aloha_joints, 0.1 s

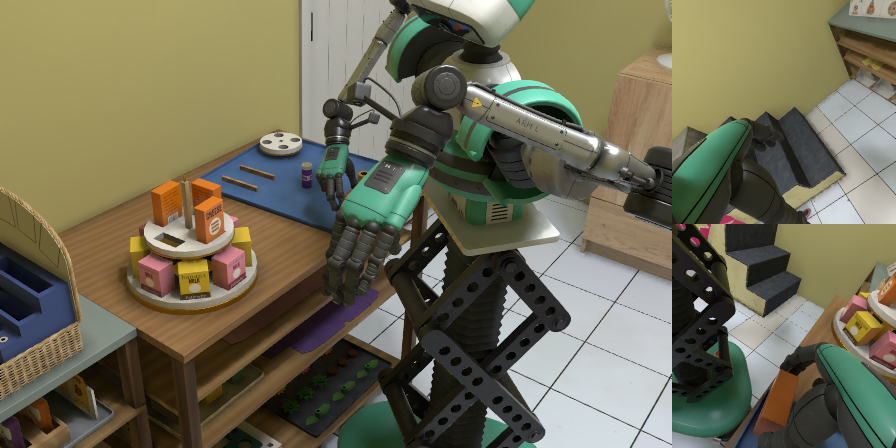R joints 44 111 -98 118 149 -38 -94, 155 -360 847, -27 21 -94, 61 79 0, 76, tips 15 1 124, 23 92 125, 6 92 125, -10 40 66, -21 39 60. L joints 59 109 -28 115 85 -88 48, 359 490 1248, -1 0 -100, -81 -59 1, 96, tips 15 12 123, 21 -106 124, 4 -106 125, -13 -107 122, -28 -104 102. Torso joints 323. Base. Camera 570 1202 1753, -20 -83 -52, -97 23 2
[1.029, 1.904, -0.482, 2.014, 1.487, -1.528, 0.831, 1.00, 0.015, 0.012, 0.123, 0.021, -0.106, 0.124, 0.004, -0.106, 0.125, -0.013, -0.107, 0.122, -0.028, -0.104, 0.102, 0.764, 1.930, -1.707, 2.056, 2.604, -0.667, -1.639, 0.79, 0.015, 0.001, 0.124, 0.023, 0.092, 0.125, 0.006, 0.092, 0.125, -0.010, 0.040, 0.066, -0.021, 0.039, 0.060, 0.323, 0.000, 0.000, 0.000]

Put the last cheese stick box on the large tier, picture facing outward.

[1.028, 1.903, -0.481, 2.014, 1.487, -1.529, 0.832, 1.00, 0.015, 0.012, 0.123, 0.021, -0.106, 0.124, 0.004, -0.106, 0.125, -0.013, -0.107, 0.122, -0.028, -0.104, 0.102, 0.764, 1.931, -1.707, 2.056, 2.604, -0.667, -1.639, 0.75, 0.015, 0.005, 0.124, 0.023, 0.089, 0.125, 0.006, 0.089, 0.125, -0.010, 0.040, 0.066, -0.021, 0.039, 0.060, 0.323, 0.000, 0.000, 0.000]
